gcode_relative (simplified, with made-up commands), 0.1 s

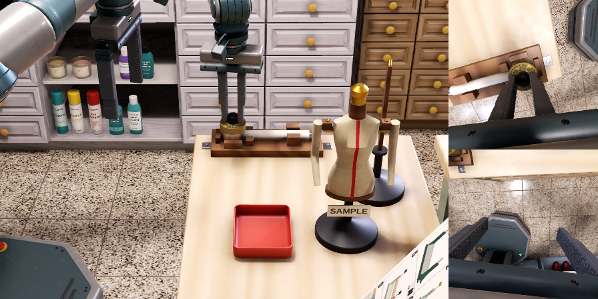R 503 -142 256, 0 0 -100, 0 -100 0, 128. L 655 102 83, 0 0 -100, -100 -6 0, 24. Camera 958 -1268 924, -19 81 -55, 98 22 -2

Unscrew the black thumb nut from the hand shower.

T2 G91 G1 X0.0 Y0.0 Z0.0 A0.0 B0.0 C0.0 S0.0
